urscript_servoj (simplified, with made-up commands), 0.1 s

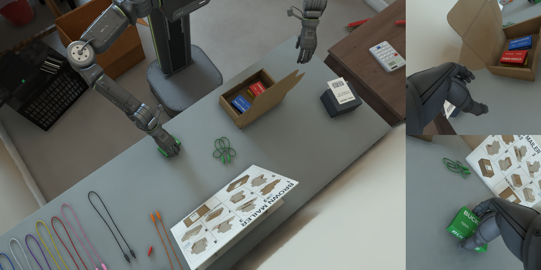R joints 90 75 -110 96 79 -31 12, 541 -390 799, 5 1 -100, 97 26 5, 69, tips 13 0 105, 18 81 106, 4 82 105, -11 81 102, -23 82 89. L joints 106 64 -102 104 93 -50 6, 552 241 953, 4 -3 -100, -82 56 -6, 62, tips 13 -2 104, 18 -76 105, 3 -77 105, -11 -77 102, -22 -75 92. Torso joints 621. Base. Camera 908 -492 1939, -27 20 -94, 56 83 1
right: servoj([1.5653, 1.3176, -1.9114, 1.6807, 1.3805, -0.5350, 0.2110])
right: rq_move(35)
right: set_thumb([0.013, 0.000, 0.105])
right: set_index([0.018, 0.081, 0.106])
right: set_middle([0.004, 0.082, 0.105])
right: set_ring([-0.011, 0.081, 0.102])
right: set_little([-0.023, 0.082, 0.089])
left: servoj([1.8455, 1.1204, -1.7811, 1.8169, 1.6244, -0.8784, 0.1101])
left: rq_move(59)
left: set_thumb([0.013, -0.002, 0.104])
left: set_index([0.018, -0.076, 0.105])
left: set_middle([0.003, -0.077, 0.105])
left: set_ring([-0.011, -0.077, 0.102])
left: set_little([-0.022, -0.075, 0.092])
set_torso([0.621])
set_base([0.000, 0.000, 0.0000])

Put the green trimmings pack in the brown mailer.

right: rq_move(39)
right: set_thumb([0.013, 0.002, 0.105])
right: set_index([0.018, 0.080, 0.106])
right: set_middle([0.004, 0.080, 0.105])
right: set_ring([-0.011, 0.077, 0.102])
right: set_little([-0.023, 0.078, 0.090])
left: set_middle([0.003, -0.078, 0.105])
left: set_little([-0.023, -0.079, 0.090])
